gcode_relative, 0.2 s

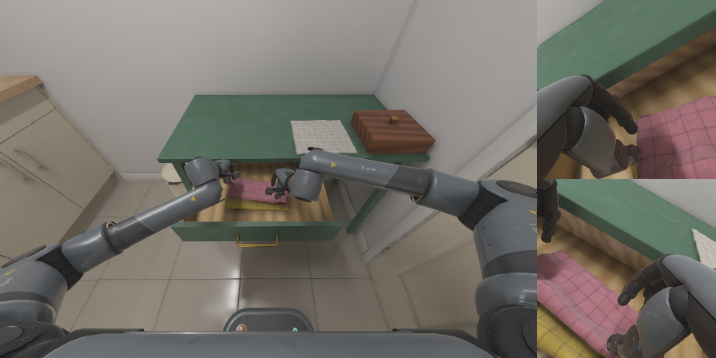R 536 -29 761, 11 23 -97, 99 6 12, 22, tips 17 20 123, 26 73 125, 6 44 75, -13 40 67. L 592 148 748, 10 -14 -99, -99 -8 -9, 5, tips 16 -32 123, 25 -61 125, 6 -44 75, -13 -40 67. Base. Head 0 49. Camera 128 0 1285, 66 0 -75, 0 -100 0

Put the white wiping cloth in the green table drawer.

T1 G91 G1 X4.4 Y-9.7 Z19.3 A-0.7 B0.8 C0.9 S40.2
T1 M100 (thumb) 0.0 -6.0 0.0
T1 M100 (index) 0.3 6.3 0.0
T2 G91 G1 X-7.7 Y-2.8 Z15.9 A-0.3 B0.9 C2.5 S27.2
T2 M100 (thumb) 0.5 10.8 0.0
T2 M100 (index) 1.0 -11.0 0.0
